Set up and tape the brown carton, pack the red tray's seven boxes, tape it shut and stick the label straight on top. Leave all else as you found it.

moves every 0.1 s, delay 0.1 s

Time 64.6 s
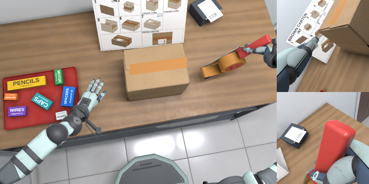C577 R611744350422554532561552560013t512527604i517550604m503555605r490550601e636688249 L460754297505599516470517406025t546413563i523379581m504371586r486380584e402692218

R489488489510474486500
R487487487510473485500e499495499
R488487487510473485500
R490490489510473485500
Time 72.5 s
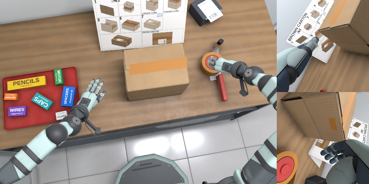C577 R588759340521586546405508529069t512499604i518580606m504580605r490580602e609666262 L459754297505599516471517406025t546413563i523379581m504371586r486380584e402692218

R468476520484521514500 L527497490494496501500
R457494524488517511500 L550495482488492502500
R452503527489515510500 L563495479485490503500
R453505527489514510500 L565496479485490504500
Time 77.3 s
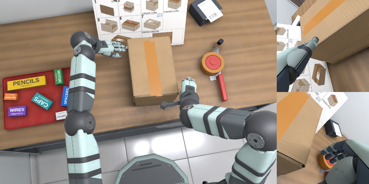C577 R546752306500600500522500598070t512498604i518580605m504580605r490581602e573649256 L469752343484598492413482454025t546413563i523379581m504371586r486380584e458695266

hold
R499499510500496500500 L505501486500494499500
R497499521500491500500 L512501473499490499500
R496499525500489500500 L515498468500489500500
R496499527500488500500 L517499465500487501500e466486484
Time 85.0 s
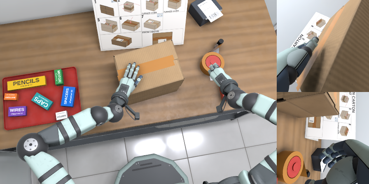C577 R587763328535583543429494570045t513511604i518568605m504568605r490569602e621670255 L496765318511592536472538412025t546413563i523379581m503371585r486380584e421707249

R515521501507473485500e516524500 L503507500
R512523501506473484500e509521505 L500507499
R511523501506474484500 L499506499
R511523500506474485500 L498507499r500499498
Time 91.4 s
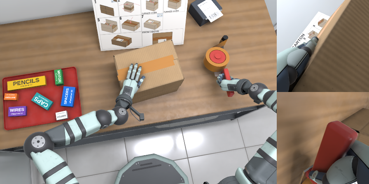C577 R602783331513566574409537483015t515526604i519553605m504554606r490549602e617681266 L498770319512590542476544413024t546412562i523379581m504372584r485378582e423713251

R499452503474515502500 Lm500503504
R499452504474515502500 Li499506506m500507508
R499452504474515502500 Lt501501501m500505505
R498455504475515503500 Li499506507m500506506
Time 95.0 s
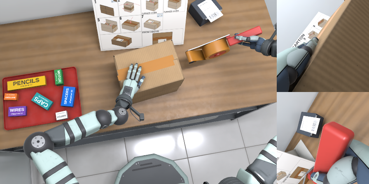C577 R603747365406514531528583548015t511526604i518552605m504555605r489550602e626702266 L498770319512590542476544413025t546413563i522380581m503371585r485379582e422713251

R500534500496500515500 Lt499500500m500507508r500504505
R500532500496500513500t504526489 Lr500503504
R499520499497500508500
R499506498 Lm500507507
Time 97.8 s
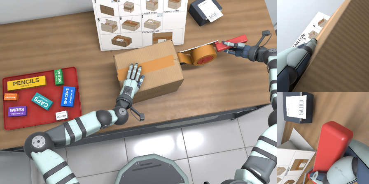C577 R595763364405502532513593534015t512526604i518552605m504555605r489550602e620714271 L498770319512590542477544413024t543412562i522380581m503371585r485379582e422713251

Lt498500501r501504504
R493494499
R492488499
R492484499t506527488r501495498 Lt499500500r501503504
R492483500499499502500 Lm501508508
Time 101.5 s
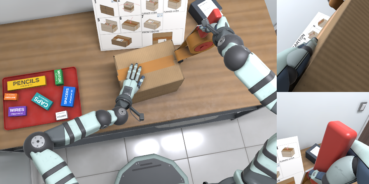C577 R559706354450579537569510572013t516526604i517550604m504554605r491547601e601660261 L498770319512590542476544413024t545412562i522380581m504371585r485378582e423713251

R491510497
R497509498
R500507499t497526489i500489496 Lt498500501i500505506
Lt501501501i500504505
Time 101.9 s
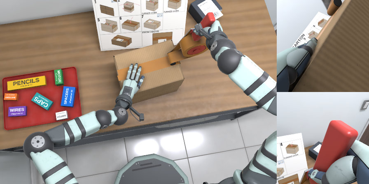C577 R554710353449578536568510573013t518526604i517550604m504553605r491546601e600660263 L498770319512590542476544413024t544412562i522379581m504371585r485378582e423713251

R500503500500499498500 Li500505506
Lm500509509
Rt494526488r499499500
R498502500 Lt502501500i499506506
R492503498 Lt501500500i499505505
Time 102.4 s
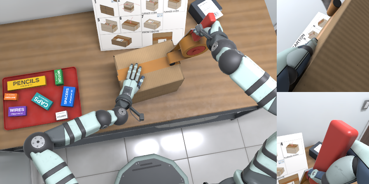C577 R554711353449578536567510574013t518526604i518550604m504553605r490546601e601661263 L498770319512590542476544413025t544413562i523379582m504371586r485378582e423713251

R485503496 L498508498t498499500
R478504494499500499500t493526488r500498500 L498492498t501500500i500504504
R475504493499500500500 L494475495495500501500t500500501i500505505
R473504492499500500500 L475471481493497501500t502500500i500503502r500501500
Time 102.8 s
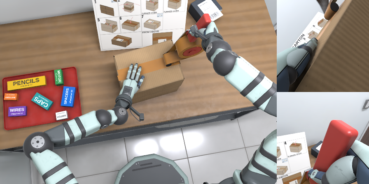C577 R550711352448578536567510574013t517526604i518550604m504553605r490545601e598660263 L498770319512590542476543413024t544412562i522380582m504372586r485379582e423712251

R472504490499500500500t492526488r500501500 L456477463490495502500i500497497m500497497r500498498
R469504489499500501500 L445482453489495503500t502500500i500496496m500493493r500497497e466479461
R469504489499500501500 L443483452488495502500i500496496m500492493e466483454
R470505491499500501500t491526488r500499500 L444485453488494502500m500495495e469485449
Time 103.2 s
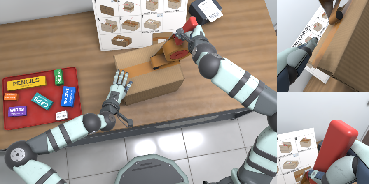C577 R537712349445576535566515573013t517526604i518549604m504553605r490545601e592659265 L482759306507595530479531407021t546412562i522381583m504376591r485379583e412702240

R471505493499500501500 L449486457489494502500e475489450
R471505493499500501500 L469492473493497502500
R471506492499500501500 L490497490
R471506493499500501500e477504508
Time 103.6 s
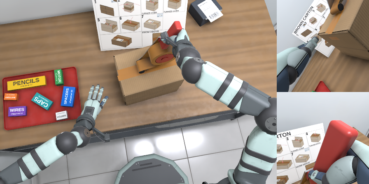C577 R524712345441574534566519573013t516526604i518549604m504553605r490545601e584659266 L462754289503598518485518403025t547413563i522380581m504371586r485379582e401698220

R472506494499500502500t491526488i500491497r500501500e477505507
R471506493499500502500e476504505
R471505491499500501500
R477505493499500501500t490526488i499492497r500498499
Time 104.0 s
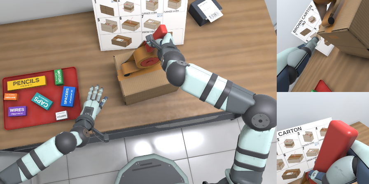C577 R511714343437571532565524573013t516526604i518549604m504553605r489546601e576660269 L462754289503599517485517403025t547413563i522380581m504371586r485379582e401698220

R483506495
R487504498500500500500 L501499499
R489502498500500501500
R486504495500500502500
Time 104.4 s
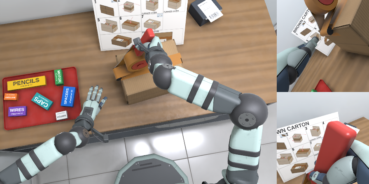C577 R502716341436570531564527572013t512525604i518548604m504554605r489547602e569661269 L461754289503599517485517403025t547413563i522380581m504371586r485379582e401697220

R484508494500500503500
R489511496
R496512498
R500513499
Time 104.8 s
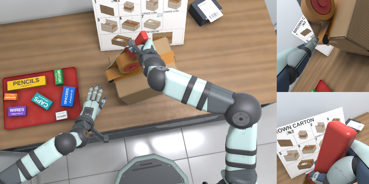C577 R496718340432567531563530572013t513525604i518548604m504553604r489546601e566663271 L462754289503599517485517403025t547413563i522380581m504371586r485379582e401697220

R502513499
R500497499500500501500i499494498r501496498
R500483498499500502500
R506467499499500503500
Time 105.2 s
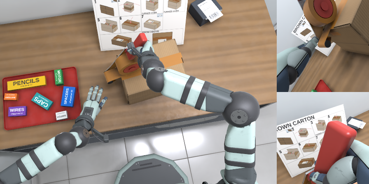C577 R495721339431566531562531572013t512525604i518548604m504554604r489547602e566664271 L462754289503599517485517403025t547413563i522380581m504371586r485379582e401697220

R513457500499500504500
R513470498
R507487498t499526489
hold
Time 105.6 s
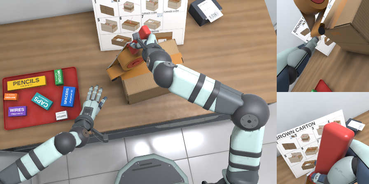C577 R498708340429563530561535571013t509525603i518548604m504554605r489550602e570659268 L462754289503599517485517403025t547413563i522380581m504371586r485379582e401697220

hold
hold
hold
R504498497t500526489
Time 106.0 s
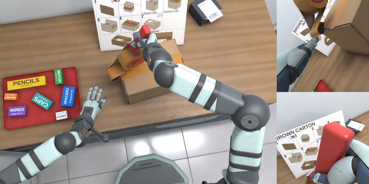C577 R498708340429564529561535571014t509525603i518548604m504554605r489550602e570659268 L461754289503599517485517403025t547413563i522380581m504371586r485379582e401697220

R506498498 L503499499
hold
Rt501526489
hold
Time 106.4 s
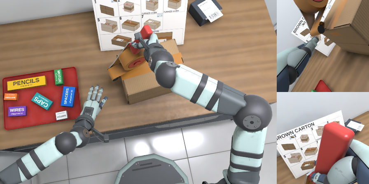C577 R499708340429564530561535571014t509525603i518548604m504554605r489549602e571659268 L462754289503599517485517403025t547413563i522380581m504371586r485379582e401697220

hold
R527498504500500502500
R552497510
R566497513499500503500t501527489
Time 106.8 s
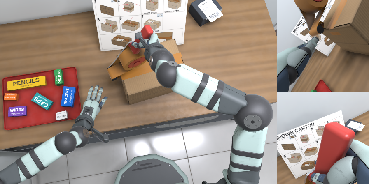C577 R502708341428563530560535571014t510525604i518548604m504554605r489549602e575659268 L461754289503599517485517403025t547413563i522380581m504371586r485379582e401697220

R565497513499500503500
R562497513499500503500e545513496 L501499499
R558497512
R558498512499500502500
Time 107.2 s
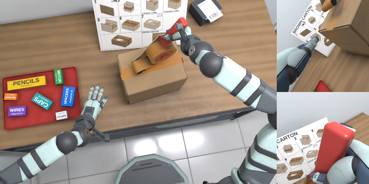C577 R530707347426560529559539571013t511525604i518549604m504554605r489549602e597663266 L462754289503599517485517403025t547413563i522380581m504371586r485379582e401697220

R559497512500500503500t502526489r501493497
R561497513500500503500
R561497513499500503500
R560497513499500503500
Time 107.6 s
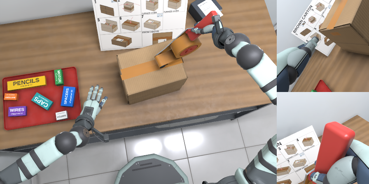C577 R555707354424558529558541571013t511525604i518549604m504554605r489548602e612668262 L462754289503599517485517403025t547413563i522380581m504371586r485379582e401697220

R557501512499500503500
R548517509499500503500
R539535506498499502500
R534545505497499502500
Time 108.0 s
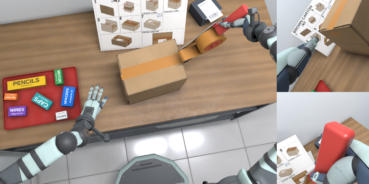C577 R579710359421555528556544570013t511525604i518549604m504554605r489548602e620674260 L462754289503599517485517403025t547413563i522380581m504371586r485379582e401697220

R534546505497499503500
R534546504497499503500
R533545504498499502500
R533545504498499502500
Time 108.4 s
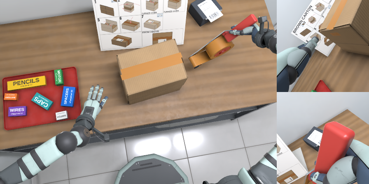C577 R594730362419554524553549569013t511525604i518549604m504554605r489548602e625684262 L462754289503599517485517403025t547413563i522380581m504371586r485379582e401697220

R531542502498497502500
R517522494503489496500t503526489i499494498
R502500485509480490500
R494487479512475487500
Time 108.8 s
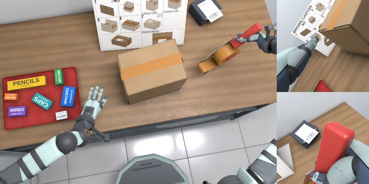C577 R606747363418555517548549573013t511525604i518549604m504554605r489548602e625693265 L462754290502599517485517403025t547413563i522380581m504371586r485379582e401697220

R492487477512474486500
R492488478512474486500
R493490480512473487500
R496493483511472489500
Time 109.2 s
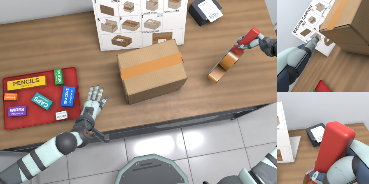C577 R603743354428569498523526594013t513526604i517549604m504554605r489547601e628689260 L462754289503599517485517403025t547413563i522380581m504371586r485379582e401697220

R497495484510471492500
R497496485509470493500
R497497485508469493500
R496497485508469493500
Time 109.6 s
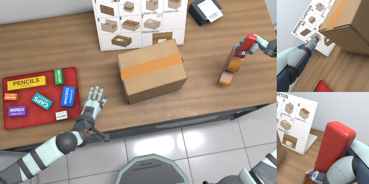C577 R603742347442579481483511598013t514526604i517549604m504554605r489547601e628687260 L462754289503599517485517403025t547413563i522380581m504371586r485379582e401697220

R496497485509470493500
R496497484509470492500
R497498484509470492500t499527489r501495497
R496501487510473491500
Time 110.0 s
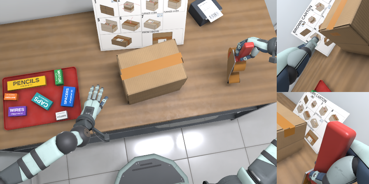C577 R602742340463588469442503581013t514525604i517549604m504554605r489546601e623685264 L462754289503599517485517403025t547413563i522380581m504371586r485379582e401697220

R496505490512476489500
R496507491513477488500
R496507491513477487500
R496507491513477487500
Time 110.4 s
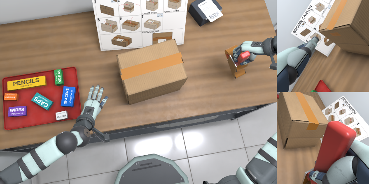C577 R602745336487596475416503554013t514526604i517549604m504554605r489546600e619681266 L462754289503599517485517403025t547413563i522380581m504371586r485379582e401697220

R496507491513477488500
R497508491513477488500e488484499
R497508491513477488500t498526488r501496498
R497508490513477488500
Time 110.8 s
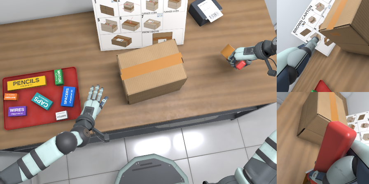C577 R602749334511599493404512523013t514526604i517549604m504554605r489546600e614674265 L462754289503599517485517403025t547413563i522380581m504371586r485379582e401697220

R497511490514478488500
R498522492519481491500
R499535494524485495500
R500542495527486497500
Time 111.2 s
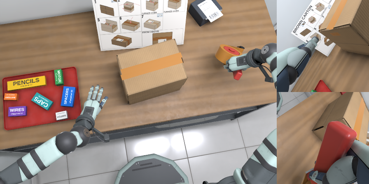C577 R601756332525595520403526496013t514526604i517549604m504554605r490547600e608667264 L462754289503599517485517403025t547413563i522380581m504371586r485379582e401697220

R501544496528486497500e517517501
R500545496528486498500
R500544496528486498500
R500544496528486498500t497526488r501496498
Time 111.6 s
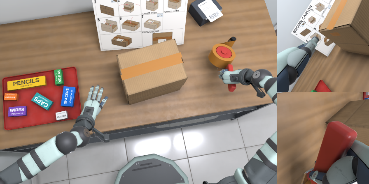C577 R601775331520579559406533487013t514526604i517549605m504554605r490547600e614673264 L462754289503599517485517403025t547413563i522380581m504371586r485379582e401697220

R500544497526487498500
R501542497517495502500
R501538498508502505500
R501527499503503505500
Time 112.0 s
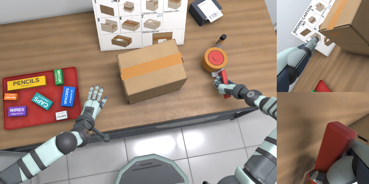C577 R601792331509556582410540483013t513526604i517550605m504554605r490547601e622693268 L462754289503599517485517403025t547413563i522380581m504371586r485379582e401697220

R500516499
R499506499
hold
R499498498
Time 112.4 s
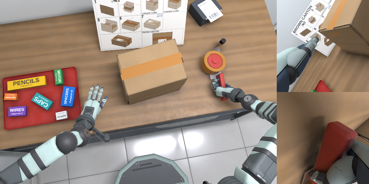C577 R601803331509554583407536487013t513526604i517550605m504554605r490548601e622703269 L462754289503599517485517403025t547413563i522380581m504371586r485379582e401697220

hold
R500498499502500500500
hold
R499498499t498514495i500497499m500492497r500498499
Rt501500500i500499500m500499500r500499500
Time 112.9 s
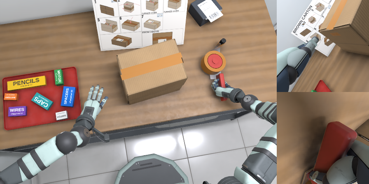C577 R601803331509554584408536487013t513526604i517550605m504554605r490548601e622703269 L462754289503599517485517403025t547413563i522380581m504371586r485379582e401697220

Rt500499500i500501500m500501500r500501500
hold
Rt499500500i499500500m500501500r500501500
Rt499500500i499499500m500501500r500501500
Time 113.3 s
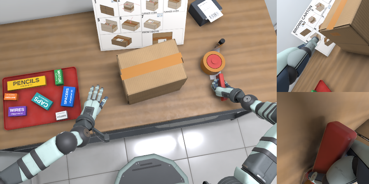C577 R601803331509554584408536487018t514523604i518553605m504556605r490549601e622703269 L462754289503599517485517403025t547413563i522380581m504371586r485379582e401697220

Rt499496500i499503499m500505500r500505500
Rt499491500i499508499m500508500r500514500
Rt499487499i499513498m500511500r500512501
Rt499489500i500513499m500510500r500514501
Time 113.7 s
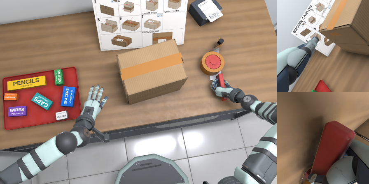C577 R601803331509553584408536487024t513521604i518557606m504559605r490552601e622703269 L462754289503599517485517403025t547413563i522380581m504371586r485379582e401697220

Rt500494500i500507500m500505500
Rt500499501
R500490499i500499501e495491503
R500474498t500501500e493475502
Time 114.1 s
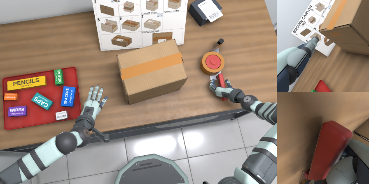C577 R601803331509553584407536487047t513510604i517569605m504569605r490568602e623703269 L462754289503599517485517403025t547413563i522380581m504371586r485379582e401697220

R499461498e494465498
R499457498
R500467498
R500484499
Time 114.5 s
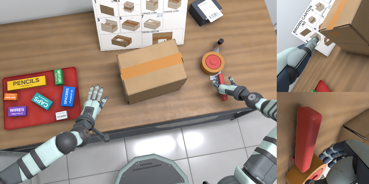C577 R601791331509553584407536488045t513511604i517568605m504569605r490569602e621690268 L462754289503599517485517403025t547413563i522380581m504371586r485379582e401697220

hold
hold
hold
hold
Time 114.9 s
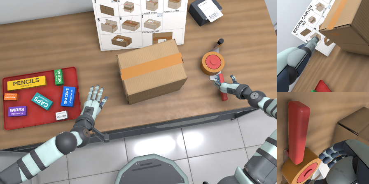C577 R601785331509553584407536488045t513511604i517568605m504569605r490569602e620687267 L462754289503599517485517403025t547413563i522380581m504371586r485379582e401697220

hold
R498498499
hold
hold
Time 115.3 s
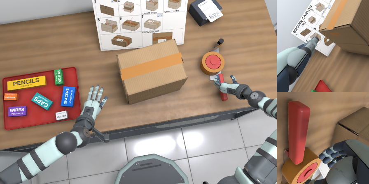C577 R601785331509553584407536488045t513511604i517568605m504569605r490569602e620687267 L462754289503599517485517403025t547413563i522380581m504371586r485379582e401697220

hold
R488481510491509506500t500496500i500504500m499503500r500504500
R476463521483518512500t500493500i500507500m499507500r500507500
R469454526480521514500t500490500i500510500m500510500r500510500
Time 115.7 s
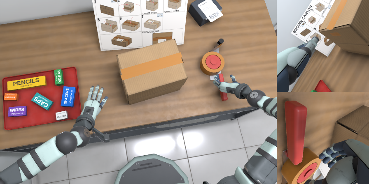C577 R599782333511558581406532491046t513510604i517569605m504569605r490569602e618684267 L462754289502599517485517403025t547413563i522380581m504371586r485379582e401697220

R470455526480521514500t500490500i500509500m500509500r500509500
R471455527480521515500
R473456526479521515500
R474457526479522515500t500499500
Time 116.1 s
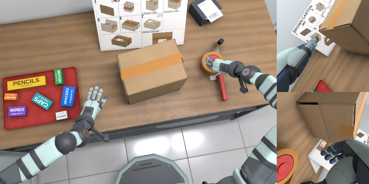C577 R587764344518581556402512514068t512499604i517580605m503580605r490580602e609671267 L462754289503599517485517403025t547413563i522380581m504371586r485379582e401697220

R472460526480521514500 L505499498499499500500
R463476522484517512500 L527497494493496500500
R454493519487514509500 L551496489488492500500
R451503518489512508500 L564495487486490501500e571449568
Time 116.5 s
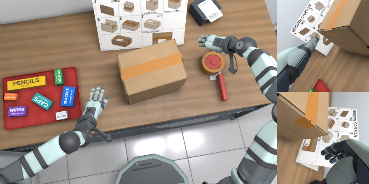C577 R573749354513596525409502541070t512498604i517580605m503580605r490581602e600671271 L466754288503599513487513402025t547413563i522380581m504371586r485379582e405694227

R450504518489512509500 L567495485485490501500e584442550
R449502516489512509500 L567494483485489501500e589444530
R450502513490512508500 L563496483486489500500e584457516
R465511507494508505500 L540508488491493500500e555483511
